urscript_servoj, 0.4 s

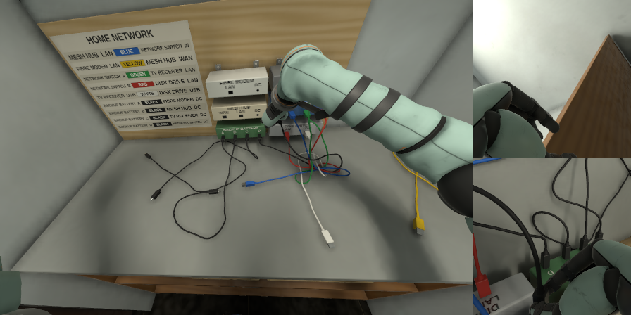R joints 105 27 -53 73 91 -93 -40, 677 43 148, 79 -18 -59, -23 79 -56, 3, tips 13 27 104, 14 48 106, 5 37 56. L joints 120 84 -42 99 -96 25 136, 536 171 620, 96 -26 12, 28 79 -54, 15, tips 13 -20 104, 13 -59 105, 5 -36 62. Torso joints 114. Base. Head 17 27. Camera 246 27 415, 67 25 -70, 27 -96 -9
servoj([1.8246, 0.4743, -0.9313, 1.2826, 1.5953, -1.6191, -0.6982]) # right
rq_move(246) # right
set_thumb([0.013, 0.027, 0.104]) # right
set_index([0.014, 0.048, 0.106]) # right
set_middle([0.005, 0.037, 0.056]) # right
servoj([2.0898, 1.4638, -0.7248, 1.7212, -1.6742, 0.4277, 2.3684]) # left
rq_move(207) # left
set_thumb([0.013, -0.020, 0.104]) # left
set_index([0.013, -0.059, 0.105]) # left
set_middle([0.005, -0.036, 0.062]) # left
set_torso([0.114])
set_base([0.000, 0.000, 0.0000])
set_head([0.2912, 0.4758])

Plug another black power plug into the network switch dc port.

servoj([1.8502, 0.4261, -0.9200, 1.1507, 1.6171, -1.6117, -0.7821]) # right
rq_move(255) # right
set_thumb([0.014, 0.036, 0.102]) # right
set_index([0.015, 0.039, 0.103]) # right
set_middle([0.005, 0.037, 0.054]) # right
set_thumb([0.013, -0.019, 0.104]) # left
set_index([0.012, -0.059, 0.105]) # left
set_middle([0.005, -0.036, 0.063]) # left
set_base([0.000, 0.000, -0.0003])
